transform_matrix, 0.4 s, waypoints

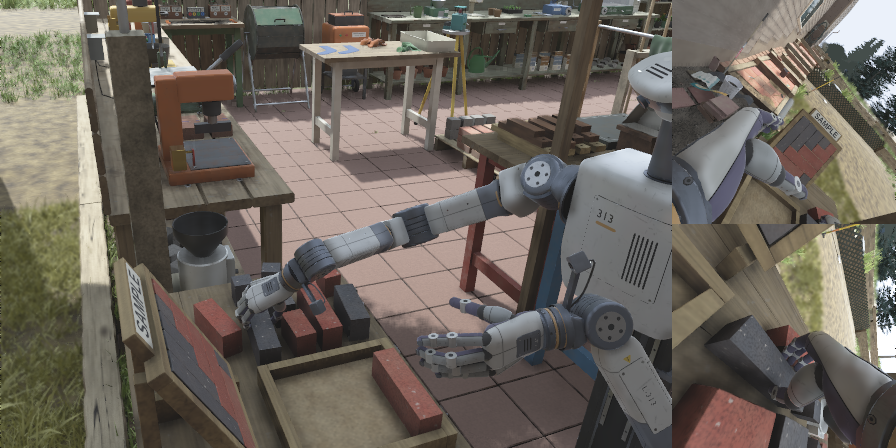R 609 -522 69, -10 -40 -91, 97 -22 -1, 44, tips 17 21 124, 21 79 125, 4 79 126, -12 73 122, -28 75 110. L 564 -6 376, 43 -89 -17, -90 -44 4, 96, tips 15 12 123, 21 -106 124, 4 -106 125, -13 -107 122, -28 -104 102. Base. Camera 1086 492 887, -49 -74 -45, -84 54 4
right matrix: 0.199 0.975 -0.100 0.609 0.888 -0.222 -0.404 -0.522 -0.416 -0.009 -0.909 0.069; gripper: 0.044; thumb: 0.017 0.021 0.124; index: 0.021 0.079 0.125; middle: 0.004 0.079 0.126; ring: -0.012 0.073 0.122; little: -0.028 0.075 0.110
left matrix: 0.104 -0.898 0.428 0.564 -0.133 -0.439 -0.889 -0.006 0.986 0.036 -0.166 0.376; gripper: 0.096; thumb: 0.015 0.012 0.123; index: 0.021 -0.106 0.124; middle: 0.004 -0.106 0.125; ring: -0.013 -0.107 0.122; little: -0.028 -0.104 0.102
base: 0.000 0.000 0.000

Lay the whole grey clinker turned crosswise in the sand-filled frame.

right matrix: 0.043 0.999 -0.018 0.608 0.906 -0.046 -0.421 -0.498 -0.422 0.002 -0.907 0.149; gripper: 0.029; thumb: 0.019 0.061 0.108; index: 0.020 0.052 0.119; middle: 0.004 0.063 0.121; little: -0.028 0.074 0.110
left matrix: 0.102 -0.898 0.428 0.562 -0.132 -0.438 -0.889 -0.004 0.986 0.035 -0.163 0.377
